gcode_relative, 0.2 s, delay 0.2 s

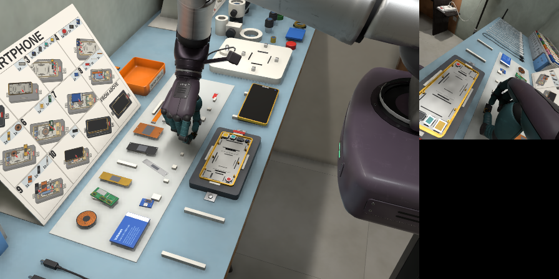R 469 -114 37, -11 1 -99, 2 100 1, 7, tips 18 31 107, 18 62 108, 6 44 64, -10 42 58, -22 42 52. Camera 189 556 674, 25 -71 -66, -94 -34 1

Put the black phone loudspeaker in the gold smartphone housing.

G91 G1 X-21.5 Y26.5 Z-5.6 A-0.1 B0.1 C0.7 S0.0
